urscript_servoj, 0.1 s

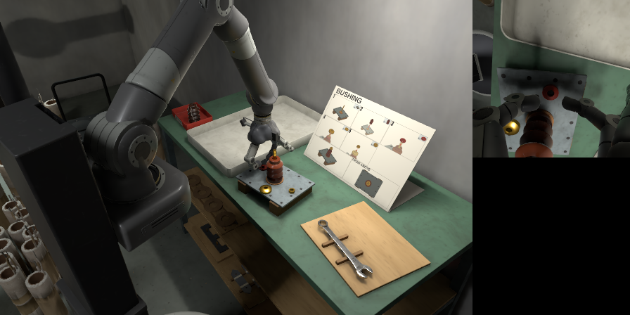R joints -10 51 -1 101 -6 33 0, 598 85 82, 0 0 -100, 100 -3 0, 34, tips 0 -30 158, 30 124 157, 0 27 160, -30 123 159. Torso joints 888. Base. Camera -218 -651 885, 56 60 -58, 70 -71 -6
servoj([-0.1708, 0.8891, -0.0204, 1.7633, -0.1067, 0.5675, 0.0048])
rq_move(198)
set_thumb([0.000, -0.030, 0.158])
set_index([0.030, 0.124, 0.157])
set_middle([0.000, 0.027, 0.160])
set_ring([-0.030, 0.123, 0.159])
set_torso([0.888])
set_base([0.000, 0.000, 0.0000])

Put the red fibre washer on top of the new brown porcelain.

servoj([-0.1718, 0.9202, -0.0191, 1.7539, -0.0995, 0.5404, 0.0134])
set_thumb([0.000, -0.029, 0.158])
set_index([0.030, 0.125, 0.157])
set_middle([0.000, 0.028, 0.160])
set_ring([-0.030, 0.125, 0.157])
set_base([0.000, 0.000, -0.0001])
